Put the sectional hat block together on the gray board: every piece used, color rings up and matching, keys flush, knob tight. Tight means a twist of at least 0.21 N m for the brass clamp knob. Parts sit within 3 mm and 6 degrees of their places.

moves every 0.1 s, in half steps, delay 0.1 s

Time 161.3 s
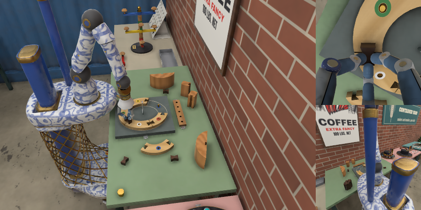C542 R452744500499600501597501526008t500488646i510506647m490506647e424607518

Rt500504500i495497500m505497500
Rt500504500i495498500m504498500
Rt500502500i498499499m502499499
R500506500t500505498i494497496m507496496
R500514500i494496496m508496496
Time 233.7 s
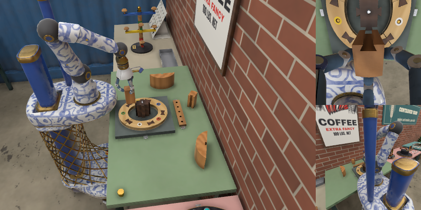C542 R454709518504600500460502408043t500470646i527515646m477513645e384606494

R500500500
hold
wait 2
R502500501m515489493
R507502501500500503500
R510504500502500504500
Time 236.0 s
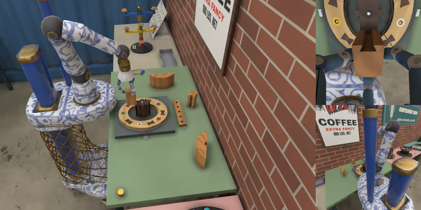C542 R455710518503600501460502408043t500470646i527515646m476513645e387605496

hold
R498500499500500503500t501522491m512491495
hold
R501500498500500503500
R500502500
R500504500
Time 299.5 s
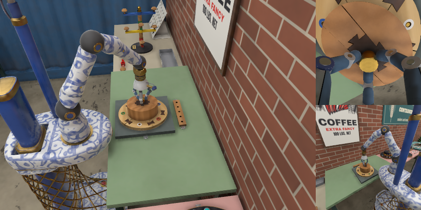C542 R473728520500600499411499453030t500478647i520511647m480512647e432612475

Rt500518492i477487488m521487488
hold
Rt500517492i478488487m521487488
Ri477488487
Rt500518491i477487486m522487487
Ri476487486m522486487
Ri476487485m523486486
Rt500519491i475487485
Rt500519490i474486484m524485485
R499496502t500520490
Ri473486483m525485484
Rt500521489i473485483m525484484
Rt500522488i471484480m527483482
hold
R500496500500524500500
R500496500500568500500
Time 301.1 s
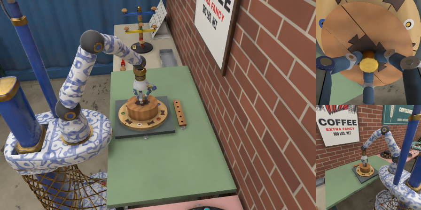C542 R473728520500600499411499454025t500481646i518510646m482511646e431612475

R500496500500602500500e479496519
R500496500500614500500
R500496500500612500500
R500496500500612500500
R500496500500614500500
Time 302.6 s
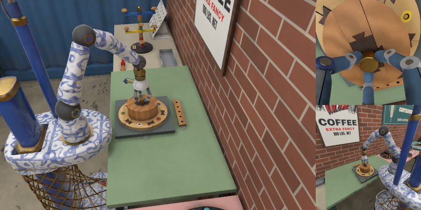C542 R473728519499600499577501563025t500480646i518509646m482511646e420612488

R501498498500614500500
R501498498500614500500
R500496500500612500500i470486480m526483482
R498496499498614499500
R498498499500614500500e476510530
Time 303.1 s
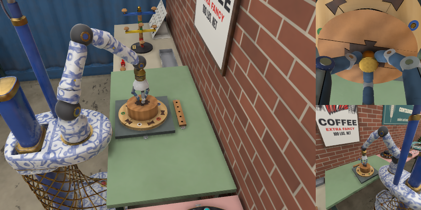C542 R473728520499600499594501465025t500480646i518510646m482510646e416614494

R500498497500612500500
R500496497500612500500
R498496499500614500500
R498498499500614500500
R498498499499614502500
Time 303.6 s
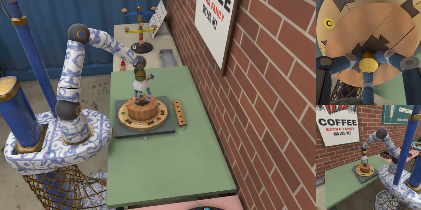C542 R473728520500600500506500400025t500480646i518510646m481510646e409618503

R498496499499614502500e474524538
R498496499498612499500
R498498499498612499500
R498498499500612500500
R500496500500614500500
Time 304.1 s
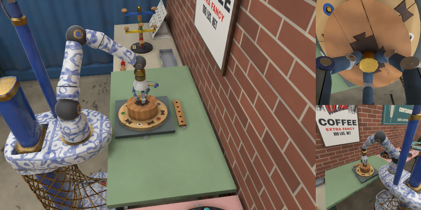C542 R474728519500600499423500436025t500480646i517510646m481510646e404623511

R500496500500588500500t500512495i484491492m515491493e482530529
R499496502500542500500t500499500i500499500m501500500
R499496502500512500500i501500500m499500500
R500498500t500499500i501501500m498500500
Rt500499499i500501499m498500499
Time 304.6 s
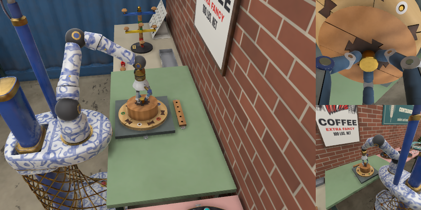C542 R473728520500600500400500493029t500478646i520511647m480511646e400628517

Rt500498499i501501499m498501499
Rt500496499i502502499m497502499
Rt500497500m498501500
hold
Rt500499501i501501501m499501501
R500500500500476500500t500498501i501501501
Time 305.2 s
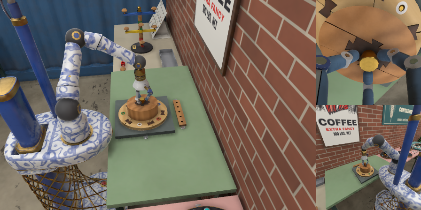C542 R473728520500600499400500492036t500475646i522513646m477512646e400628517

R500500500500432500500
R500500500500398500500
R500498497500388500500
R500498500500388500500i501500500
R500498500500386500500
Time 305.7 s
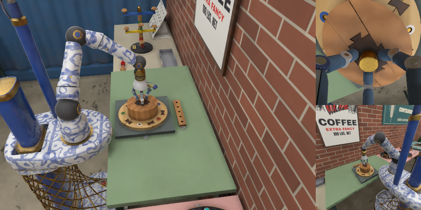C542 R473728519500600499432499427038t500473646i523514647m476513646e405621509

R500500500500386500500
R498500499500386500500e520482472
R500498500500386500500
R500498500500388500500
R501500498500388500500
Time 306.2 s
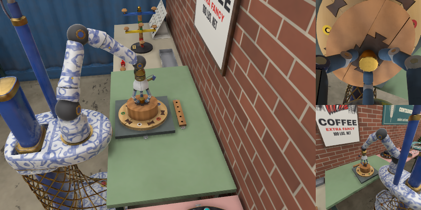C542 R473728520500600499519499402039t500473646i524514647m476513646e410617502

R501500498500388500500
R500500500500388500500
R498500499500388500500
R500498500500386500500
R500498500499386502500e515494481
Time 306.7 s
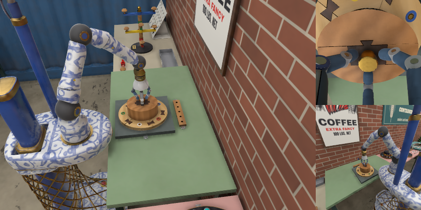C542 R473728519500600499597500477039t500473646i524514647m476513646e416613493

R500498500499386502500
R500500500500386500500
R500500500502388501500
R500500500502388501500
R500500500500386500500
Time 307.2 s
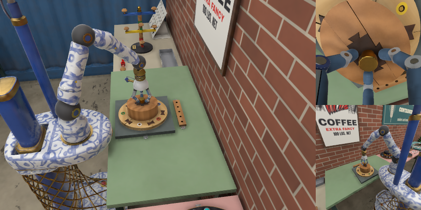C542 R473728519500600499576501565039t500473646i524514647m476513646e420612488

R498500499500388500500
R498500499500388500500e511498486
R500500500500386500500
R500498500500388500500
R500498500500388500500
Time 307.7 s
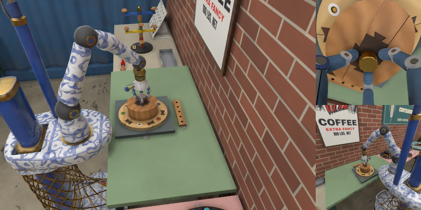C542 R473728520500600500471500596039t500473646i524514647m476513646e425611482

R500500500500388500500
R500500500500388500500
R501500498500388500500
R501500498500386500500e511502486
R500500500500386500500
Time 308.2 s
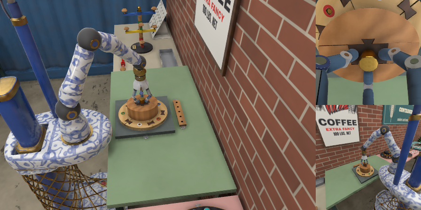C542 R473728519499600499403500524039t500473646i524514647m476513646e429611478

R499500502500386500500
R500498500500412500500t500505500i495497500m505498500
R500498500500458500500t500511500i490495500m509495500
Rt500506498i492496497m507496497
Rt500501500i499500500m501499500
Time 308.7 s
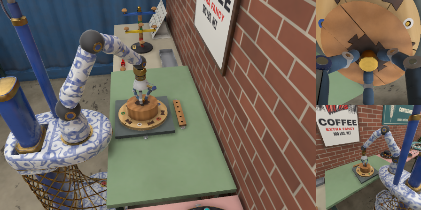C542 R473728520499600499411499454031t500477647i521512647m480512647e431612475

Rt500507497i491495496m508495496
Rt500517493i480488489m519489490
Rt500525487i470483480m529483481
Ri470483480m529483481
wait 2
R498498499500546500500
R498500499500592500500
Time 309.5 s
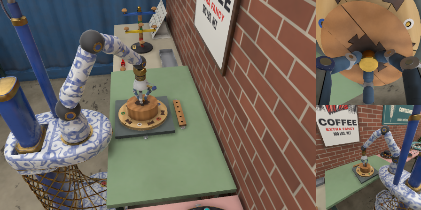C542 R473728520499600499410499457025t500480646i518510646m483510646e431612476

R498500499500612500500
R500498500500612500500
R500500500500612500500
R498500499500612500500e480498522
R498498499500614500500
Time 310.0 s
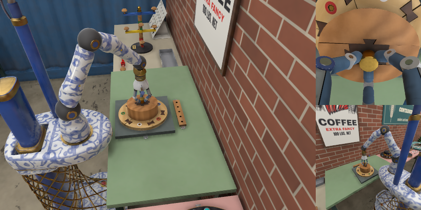C542 R473728519499600500411500545024t500480646i518510646m483510646e428611479

R500500500500614500500
R500500500500612500500
R500498500500612500500
R500500500500612500500
R500500500500614500500
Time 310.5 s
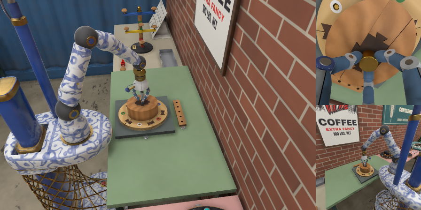C542 R473728519500600500495500600024t500480646i518510646m483510646e423611484

R500500500500614500500e481504523
R500500500500614500500
R500500500500614500500
R500500500500612500500
R500500500500612500500
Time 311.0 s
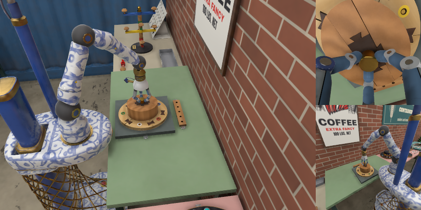C542 R473728519500600499589501545024t500480646i518510646m483510646e418613490

R500500500500612500500
R500500500500614500500e480508528
R500500500500614500500
R500500500500614500500
R500500500500614500500
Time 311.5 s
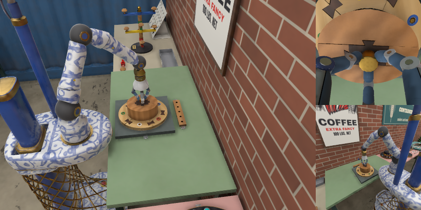C542 R473728519499600499584500446024t500480646i518510646m483510646e414615497

R500500500500612500500
R500500500500614500500e475516534
R501500498500612500500
R500500500498612499500
R501500498500612500500
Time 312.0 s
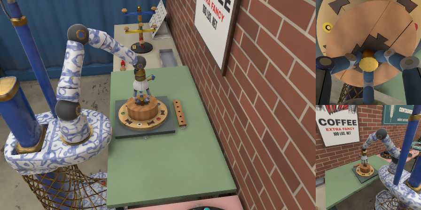C542 R473728520499600500506500400024t500480646i518510646m483510646e409618503

R500500497500614500500
R500500500500614500500i470485480m527482481
R500500500500612500500e476532540
R498500499500612500500
R498500499499606502500t500518491i477488487m522486487e477538541
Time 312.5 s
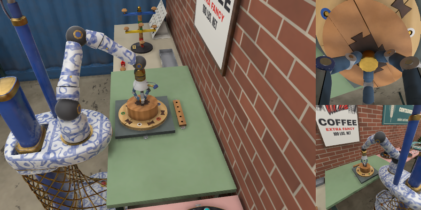C542 R473728519500600500411500454024t500480646i518510646m482510646e402626514

R500500500499566502500t500506498i492496497m508495497
R500500500500524500500t500499500i501500500m500501500
Rt500499500i501501500m499501500
Rt500499500i501501500m499501500
Rt500498499i501501499m498501499
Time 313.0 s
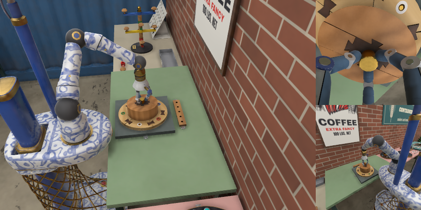C542 R473728520500600500400500492029t500478646i520511647m481511646e400629518

Rt500496499i503502499m497502499
hold
Rt500498500i503502500m498501500
Rt500499501m498501501
R500498500500492500500t500499501i501501501
R500498500500454500500
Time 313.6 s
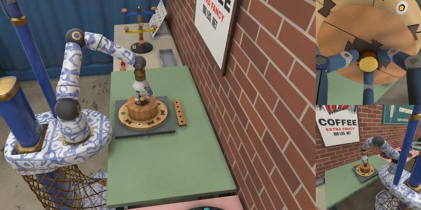C542 R473728520500600500400500492036t500474646i523513646m478513646e400629518

R500500500500412500500t500499500
R500500497500392500500e517474473
R500498497500388500500
R500498500500388500500
R500500500500388500500
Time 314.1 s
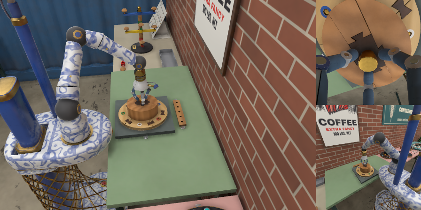C542 R473728519499600499440499420039t500473646i524513647m477514646e405622510

R500500500500386500500
R500498500501388498500
R500498500501388498500
R501500498500388500500
R501500498499386502500e520488475
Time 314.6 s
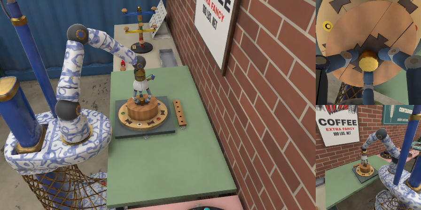C542 R473728519500600499529499404039t500473646i524513647m477514646e410617502

R500500500500386500500
R499498502502388501500
R500498500502388501500
R501500498500386500500
R498500499500388500500
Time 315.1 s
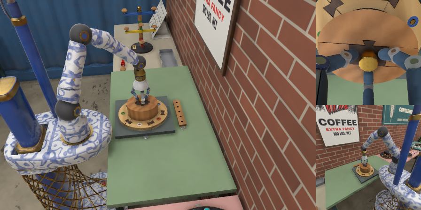C542 R473728519500600499599500488039t500473646i524513647m477514646e417613493

R500500500500388500500e512496482
R500500500500388500500
R500500500500388500500
R500498500500386500500
R500498500500388500500
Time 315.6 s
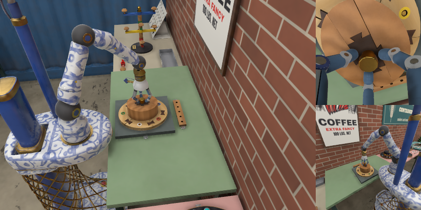C542 R473728519500600499568501573039t500473646i524513647m477514646e420612489

R500500500500388500500
R500500500500386500500
R500500500500386500500
R500500500500388500500e513498487
R500500500500388500500
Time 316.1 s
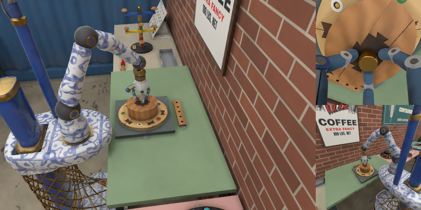C542 R473728520500600500471500596039t500473646i524513647m477514646e424611483

R500500500500388500500
R500500497500388500500
R498498499500386500500
R500498500500388500500
R500500500500388500500
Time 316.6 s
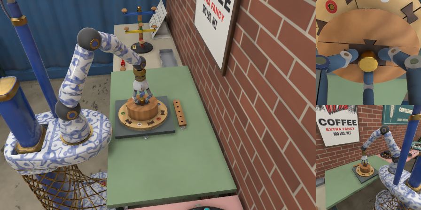C542 R473728520499600500401500513039t500473646i524513647m477514646e429611478

R500500500500394500500t500502500i497499500m502499500e510502488
R500500500500434500500t500508500i492496500m507496500
R500500500500476500500t500504500i497499500m502499500
Rt500507497i491495496m509495496
Rt500514493i481489489m519489490
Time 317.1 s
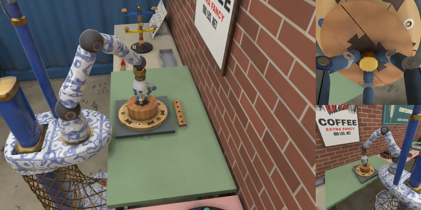C542 R473728520499600499412499453030t500477647i520512647m480512647e431612476

Rt500522488i472483481m528484481
Rt500522489i472483482m528484482
hold
Ri473484482
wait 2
R500498500500544500500
R500498500500588500500
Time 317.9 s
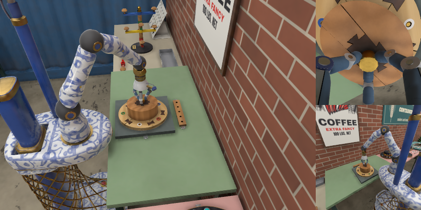C542 R473729520499600499407499464025t500480645i518510645m483510645e430612476

R500498500500604500500
R500498500500604500500
R500498500500606500500
R500498500500606500500
R500498497500606500500
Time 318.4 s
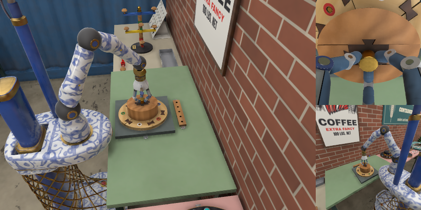C542 R473729520499600500418500557025t500480645i518510645m483510645e427611480

R498498499500606500500e481500521
R500498500500606500500
R500498500500606500500
R498498499500606500500
R498498499500606500500
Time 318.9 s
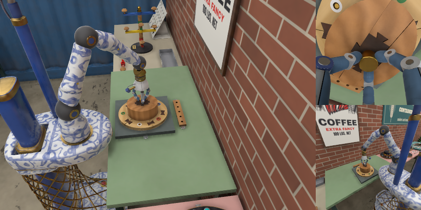C542 R473729519500600500492500600025t500480645i518510645m483510645e424612484

R500498500500606500500
R500498500500606500500
R500498500500606500500e481504523
R500498500500604500500
R500498500500606500500
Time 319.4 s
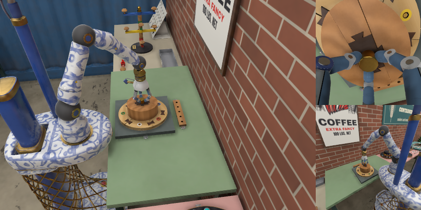C542 R473729519500600499578501563025t500480645i518510645m483510645e420612489

R500498500500606500500
R500498500500606500500
R500498500500606500500e480508525
R500498500500606500500i472486481m526484482
R500498500500606500500
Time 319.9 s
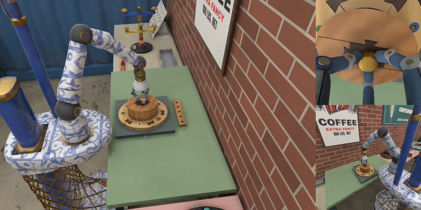C542 R473729519499600499592500461025t500480645i518510645m483510645e414615496

R500498500500606500500
R500498500500606500500
R500498500500604500500e478514531
R500498500500602500500
R500498500498582499500
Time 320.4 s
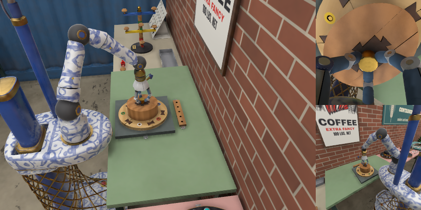C542 R473729519499600500520500402025t500480645i517510645m483510645e409618504

R500498500500560500500
R500498500500550500500
R500498500500548500500
R500498500500548500500
R501498498500548500500
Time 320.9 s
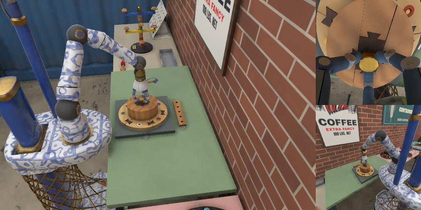C542 R473729519500600500470500405025t500480645i518510645m483510645e407620507

R501498498500546500500
R500498500500546500500
R500498500500548500500
R500498500500548500500e487516520
R500498500500548500500
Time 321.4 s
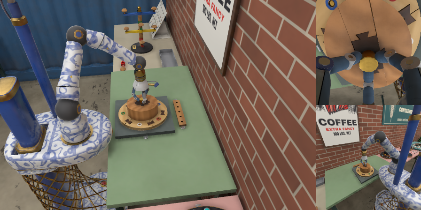C542 R473729520500600500432500426025t500480645i518510645m483510645e404623511

R500498500500548500500
R501498498500548500500
R501498498500548500500
R500498500500548500500
R500498497500546500500i471487482m524481482
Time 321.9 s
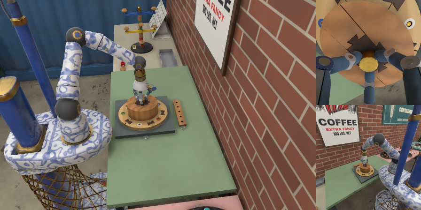C542 R473729520500600500407500463025t500480645i520507645m485513645e402627515

R500498497499536502500i469489481m523479482
R500500500500492500500i468492481m521477482
hold
Ri467493481m520476482
hold
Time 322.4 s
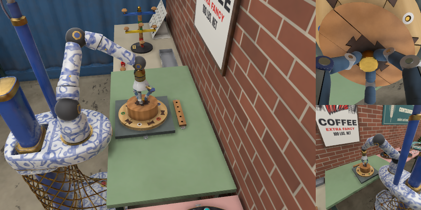C542 R473729520500600500406500466025t500480645i519507645m485513645e401627516

hold
R500500500500516500500i468493482m521475482
R500500500500530500500
R500500500500536500500t501521489i467495481m520474482
R500500500500536500500
